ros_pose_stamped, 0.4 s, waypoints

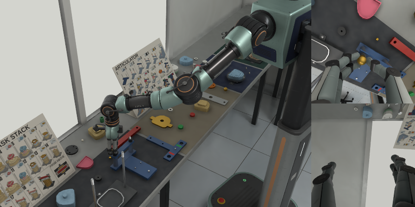R 475 -243 1134, 97 4 -25, -7 99 -12, 126, tips 0 -75 146, 12 74 147, -12 74 147. L 354 709 917, 0 -1 -100, 64 -77 0, 10, tips 0 14 145, 12 -16 146, -12 -12 146. Base. Camera -611 1382 2019, 58 -56 -59, -69 -73 0
right_pose: {position: {x: 0.4746, y: -0.2434, z: 1.1343}, orientation: {x: -0.065, y: 0.787, z: -0.027, w: 0.613}}
right_gripper: {position: 0.1261}
right_thumb: {thumb_x: 0.0000, thumb_y: -0.0749, thumb_z: 0.1456}
right_index: {index_x: 0.0115, index_y: 0.0736, index_z: 0.1467}
right_middle: {middle_x: -0.0115, middle_y: 0.0736, middle_z: 0.1467}
left_pose: {position: {x: 0.3542, y: 0.7086, z: 0.9172}, orientation: {x: 0.940, y: 0.342, z: -0.002, w: 0.002}}
left_gripper: {position: 0.0103}
left_thumb: {thumb_x: 0.0000, thumb_y: 0.0137, thumb_z: 0.1448}
left_index: {index_x: 0.0115, index_y: -0.0156, index_z: 0.1461}
left_middle: {middle_x: -0.0115, middle_y: -0.0120, middle_z: 0.1458}
base: {forward: 0.0000, left: 0.0000, turn_left: 0.000}

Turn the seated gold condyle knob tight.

right_pose: {position: {x: 0.4744, y: -0.2436, z: 1.1345}, orientation: {x: -0.065, y: 0.787, z: -0.027, w: 0.613}}
left_pose: {position: {x: 0.3518, y: 0.7088, z: 0.9175}, orientation: {x: 0.996, y: -0.091, z: -0.002, w: 0.001}}
left_gripper: {position: 0.0000}
left_thumb: {thumb_x: 0.0000, thumb_y: -0.0008, thumb_z: 0.1381}
left_index: {index_x: 0.0115, index_y: -0.0038, index_z: 0.1413}
left_middle: {middle_x: -0.0115, middle_y: -0.0012, middle_z: 0.1411}
base: {forward: 0.0001, left: 0.0000, turn_left: 0.000}
